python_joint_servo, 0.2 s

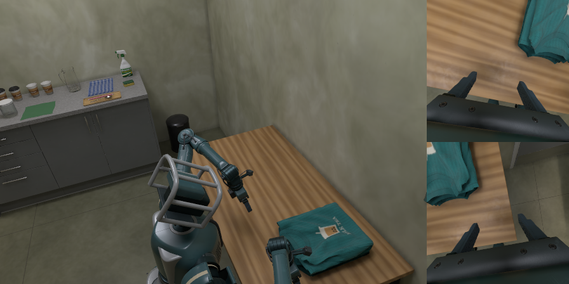R joints 141 59 -124 136 -80 75 -110, 357 -216 994, 28 0 -96, 2 -100 0, 85. L joints 139 57 -120 138 -80 76 77, 346 202 994, 29 -1 -96, 3 -100 1, 89. Torso joints 327. Base. Camera -36 -831 2095, 21 80 -56, 95 -31 -10
right.servo_j([2.453, 1.025, -2.156, 2.372, -1.395, 1.317, -1.924])
right.gripper.move(0.085)
left.servo_j([2.418, 1.000, -2.089, 2.413, -1.399, 1.328, 1.345])
left.gripper.move(0.089)
torso.move(0.327)
base.move(0.000, 0.000, 0.000)

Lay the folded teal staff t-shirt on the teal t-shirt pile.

right.servo_j([2.483, 1.067, -2.140, 2.318, -1.272, 1.409, -2.027])
right.gripper.move(0.104)
left.servo_j([2.447, 1.053, -2.073, 2.362, -1.273, 1.415, 1.234])
left.gripper.move(0.103)
